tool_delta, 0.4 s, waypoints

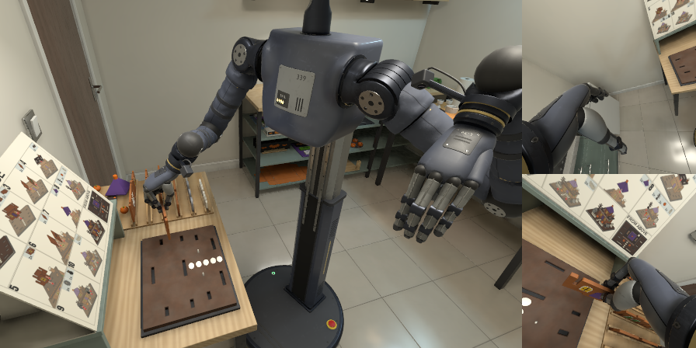R -286 569 695, -1 100 0, -96 -1 -27, 2, tips 14 35 124, 24 50 126, 6 53 125, -10 43 56, -22 41 51. L 258 284 358, 0 100 0, 74 0 68, 96, tips 15 12 123, 21 -106 124, 4 -106 125, -13 -107 122, -28 -104 102. Base. Camera 731, 2 54 84, 100 -3 0

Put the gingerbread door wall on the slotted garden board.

R599467529499500502498t504515495i499497498m500495498r500500500l501500501 L500500500500500500500 B500500500
